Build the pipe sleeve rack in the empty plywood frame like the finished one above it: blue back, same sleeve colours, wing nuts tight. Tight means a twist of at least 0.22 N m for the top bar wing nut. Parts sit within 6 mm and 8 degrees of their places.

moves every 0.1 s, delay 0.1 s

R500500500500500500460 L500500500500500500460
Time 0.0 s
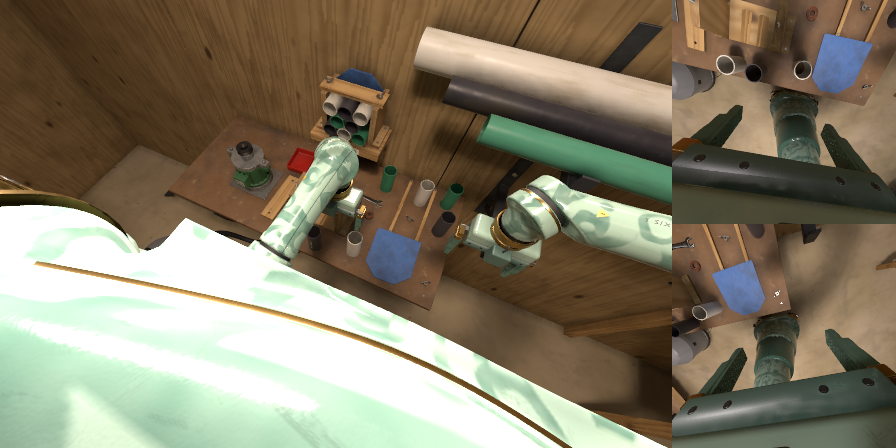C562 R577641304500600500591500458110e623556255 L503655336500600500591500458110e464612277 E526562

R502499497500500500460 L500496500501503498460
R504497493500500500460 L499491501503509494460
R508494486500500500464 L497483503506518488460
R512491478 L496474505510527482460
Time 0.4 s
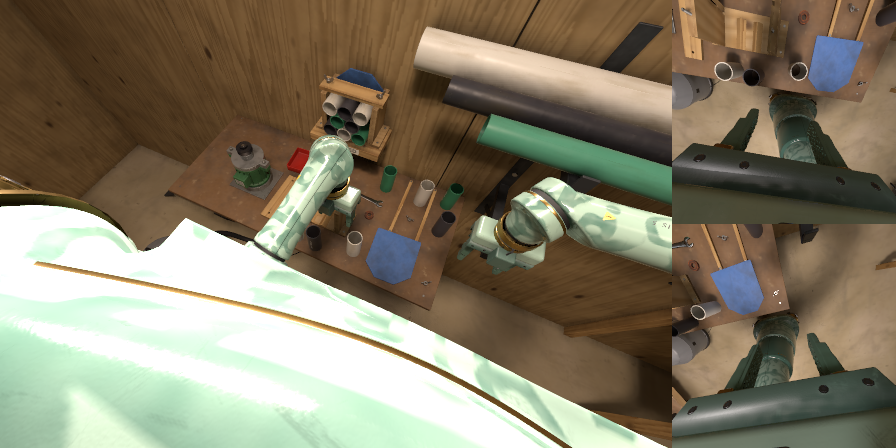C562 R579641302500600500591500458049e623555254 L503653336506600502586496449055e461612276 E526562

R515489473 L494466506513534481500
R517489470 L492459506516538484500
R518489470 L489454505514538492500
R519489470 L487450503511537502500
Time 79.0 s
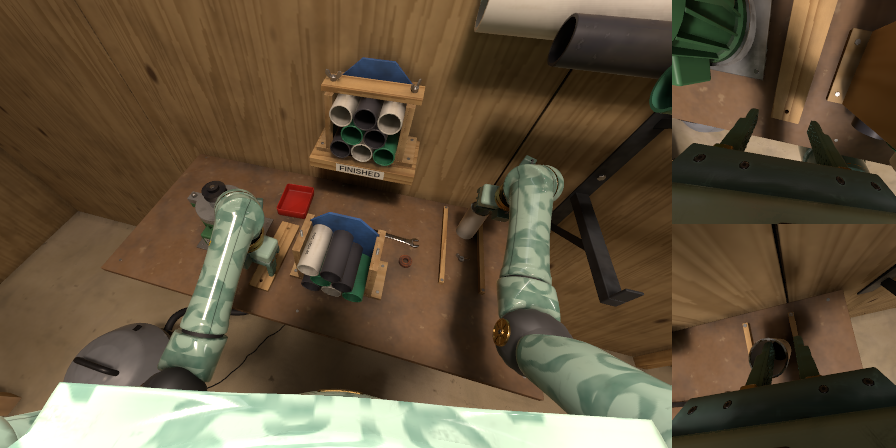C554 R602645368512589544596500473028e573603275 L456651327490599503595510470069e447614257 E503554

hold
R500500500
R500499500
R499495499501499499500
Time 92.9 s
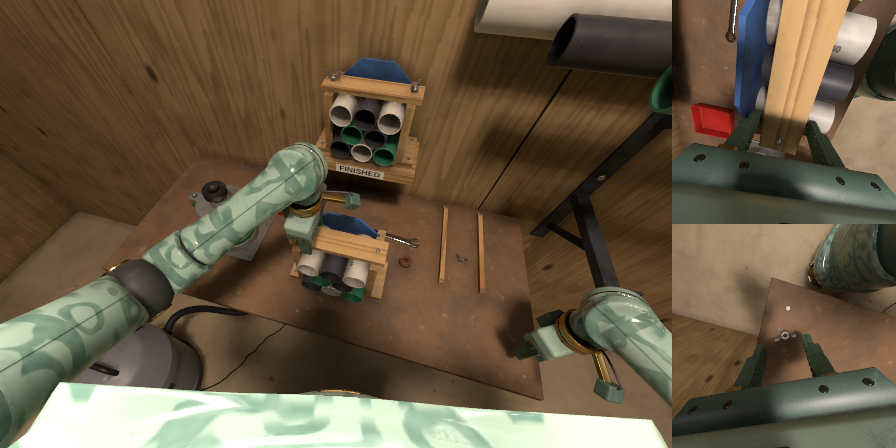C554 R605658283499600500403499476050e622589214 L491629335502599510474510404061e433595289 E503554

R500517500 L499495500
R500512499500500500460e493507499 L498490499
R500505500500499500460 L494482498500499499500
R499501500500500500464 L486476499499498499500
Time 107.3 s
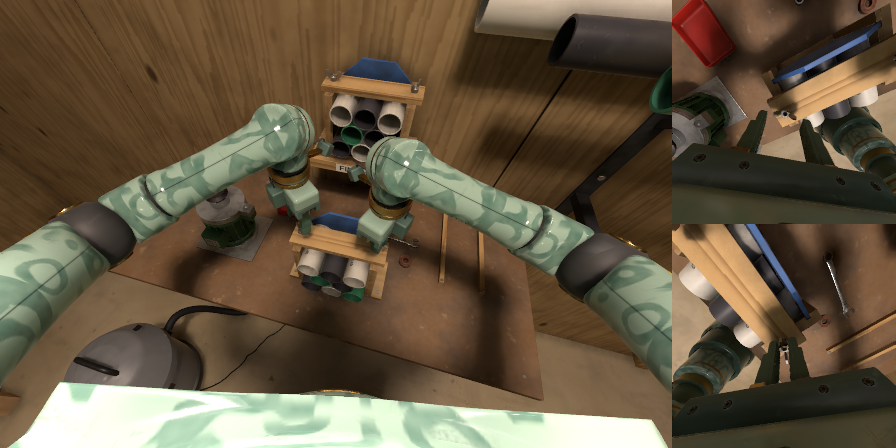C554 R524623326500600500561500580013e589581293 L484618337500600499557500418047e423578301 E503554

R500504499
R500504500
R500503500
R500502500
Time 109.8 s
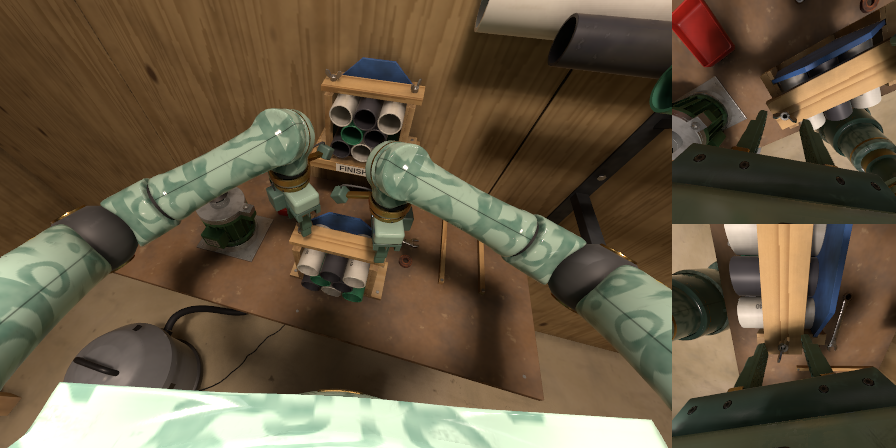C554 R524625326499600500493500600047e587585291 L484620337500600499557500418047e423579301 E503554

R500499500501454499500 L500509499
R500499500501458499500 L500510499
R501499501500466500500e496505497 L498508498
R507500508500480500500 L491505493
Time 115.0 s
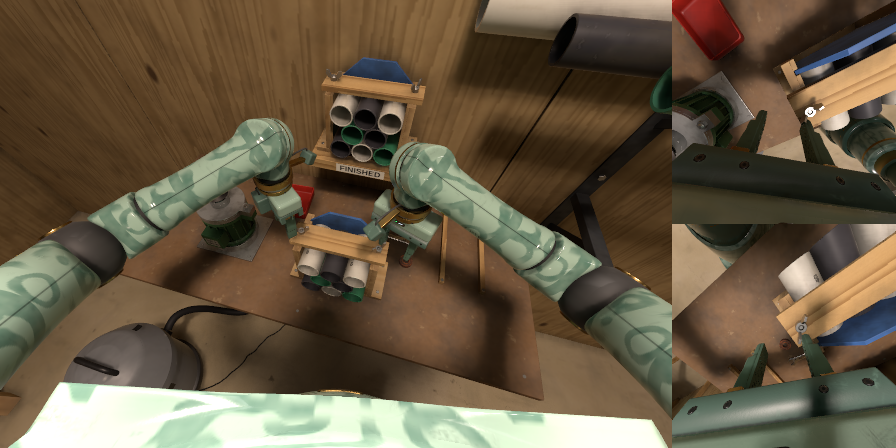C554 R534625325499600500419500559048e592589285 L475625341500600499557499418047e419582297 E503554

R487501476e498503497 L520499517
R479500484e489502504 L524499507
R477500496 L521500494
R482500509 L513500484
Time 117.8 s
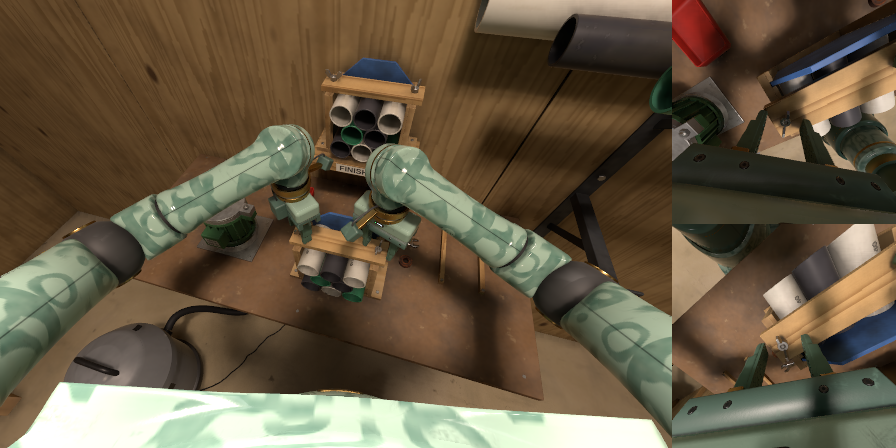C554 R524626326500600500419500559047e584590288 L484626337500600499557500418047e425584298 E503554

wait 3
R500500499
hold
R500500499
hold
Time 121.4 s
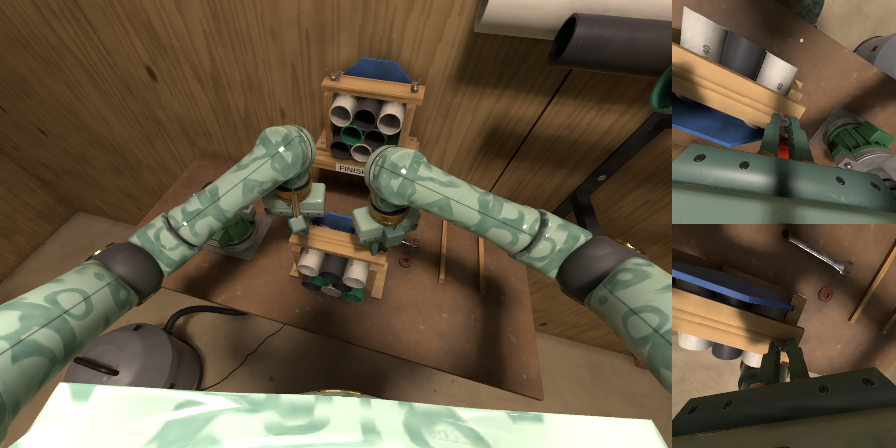C554 R525626325500600500596500528013e589582293 L484626337500600501400500505013e429590294 E503554

hold
hold
hold
hold
R500500500500509500500
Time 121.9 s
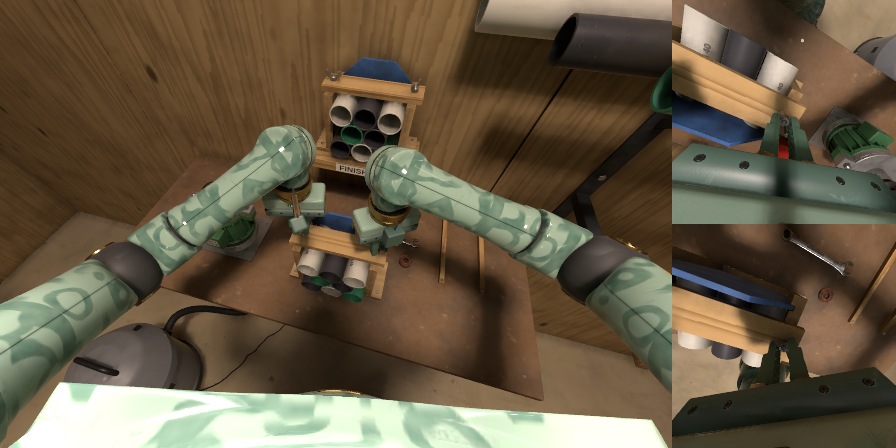C554 R525626325500600500595500531013e589582292 L484626337500600501400500501013e429590294 E503554

R500500500500519500500
R500499499500524500500
R500499499500523500500
R500500500500495500500 L500500500500500500500
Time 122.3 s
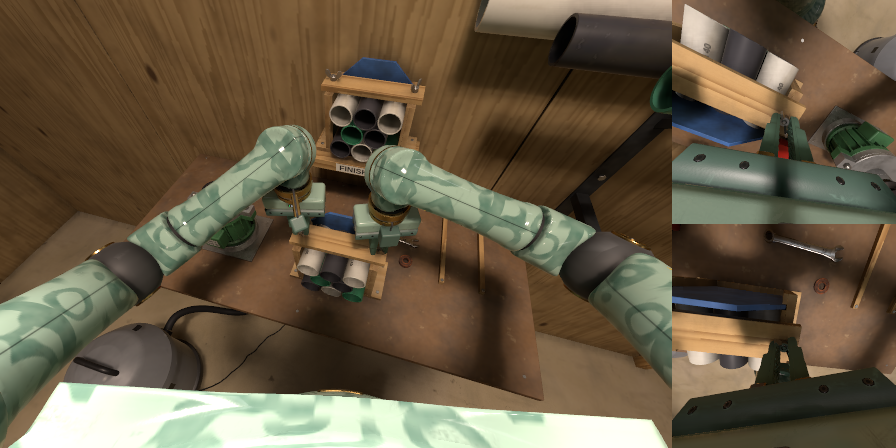C554 R525626325500600500600500506013e589580293 L484626337500600501400500501013e429590294 E503554

hold
hold
hold
hold
R500500499500499500528 L500500499500500500528
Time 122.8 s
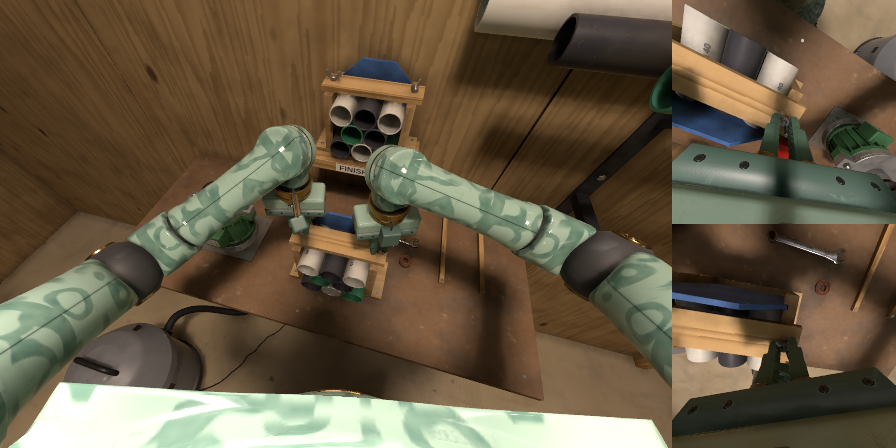C554 R525626325500600500599500514013e590580293 L484626337500600501400500501013e429590294 E503554

hold
hold
L500499500
R500498500 L500498500
R500495500 L500495500
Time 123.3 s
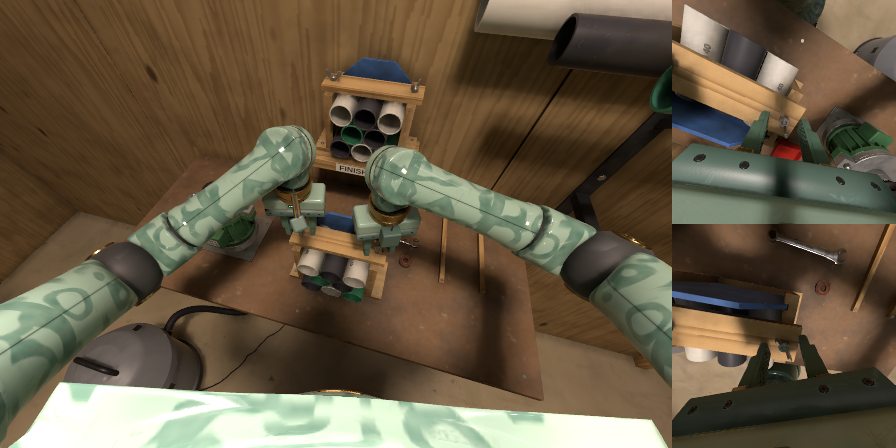C554 R525626325500600500599500515041e590580293 L484626337500600501400500501041e429590294 E503554

R501490499 L499490499
R504483496500498500500 L494483499500498500500e488485510
R509478492500495500500 L487478498500495500500e478477512
R519478484500490500500 L474477496500489501500
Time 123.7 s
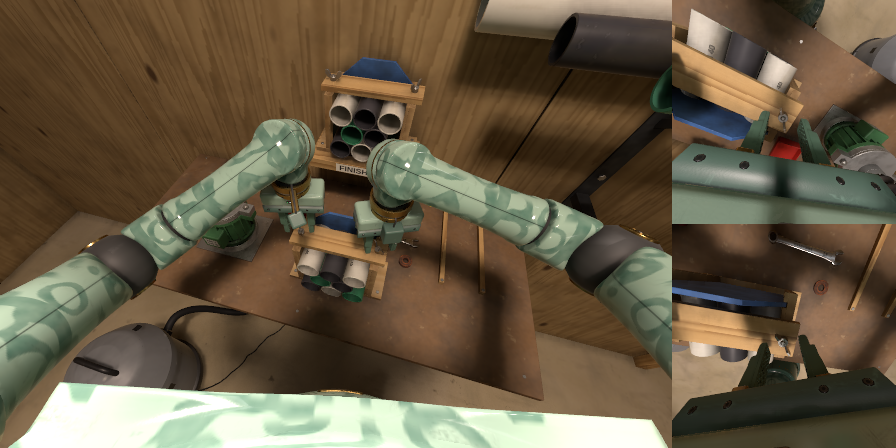C554 R525622325500600500599500516041e591577294 L483622337500600501400500500041e427587296 E503554

R528480476500485500500e531491488 L463480493500483501500
R533483472499483500500e535493483 L457484492499479500500
R532487472499482500500e534493481 L458487492499479499500
R528490476499484499500e529494482 L463490494500483500500
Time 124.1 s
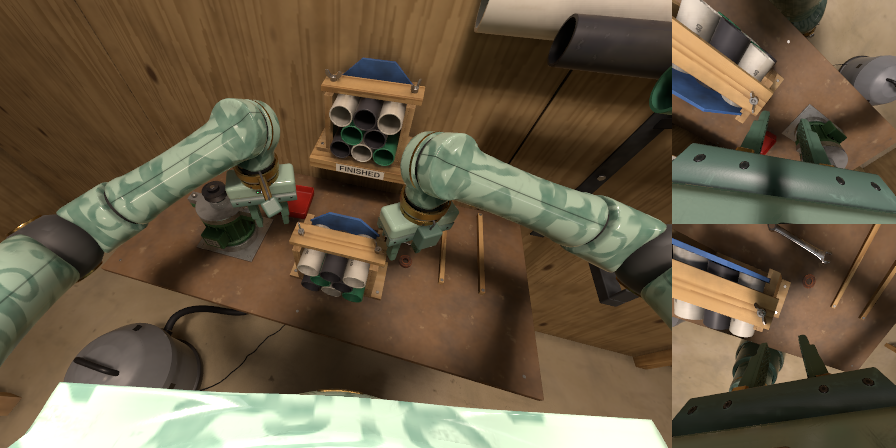C554 R536614316499600501594500535041e603573290 L469614335499600501403499478041e411578296 E503554

R522492481500488499500 L472492495500487500500
R514495487500493499500 L482495497499491500500
R508498492499497499500 L489497498499495500500
R504499497
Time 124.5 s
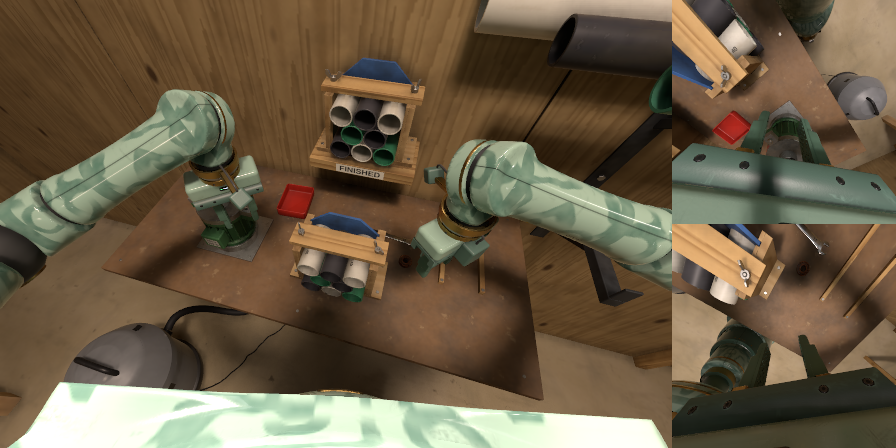C554 R546610308500600501586500552041e613571284 L457610332499600501409500458041e400573291 E503554

R501499499500499500500
R500500500 L500500500
hold
hold
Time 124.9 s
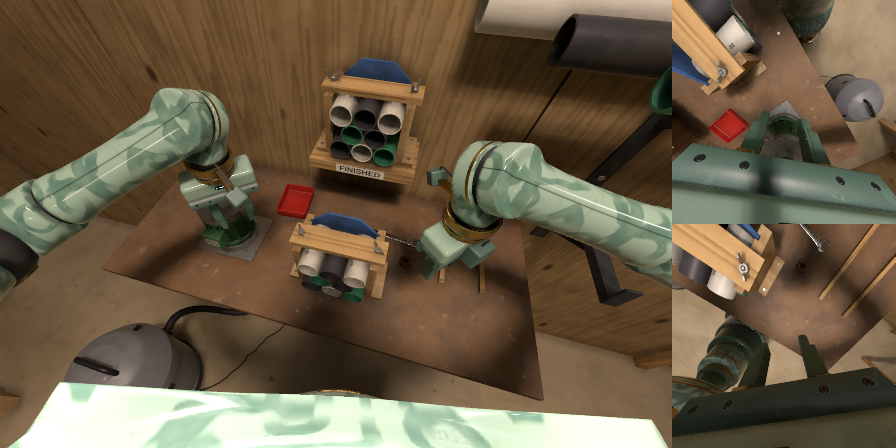C554 R547610307500600501585500553041e614571283 L455610332499600500410499457041e399573291 E503554

hold
hold
hold
hold
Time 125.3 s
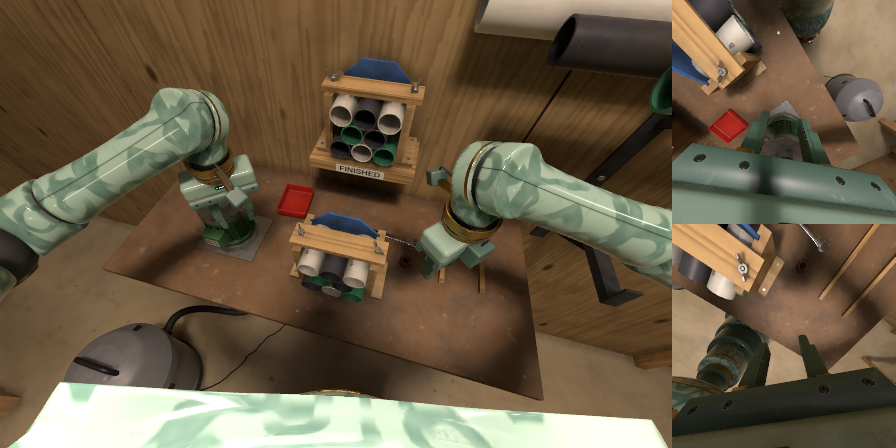C554 R547610307500600501585500553041e614571283 L455610332499600500410499457041e399573291 E503554

hold
hold
hold
hold
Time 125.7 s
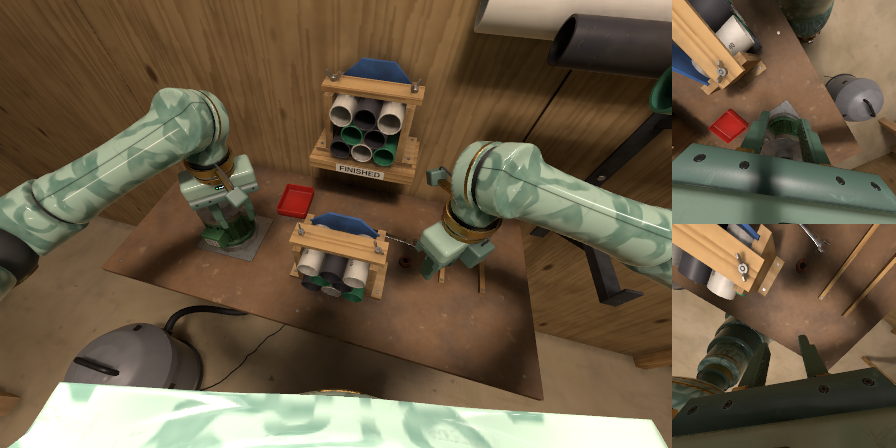C554 R547610307500600501585500553041e614571283 L455610332499600500410499457041e399573291 E503554

done
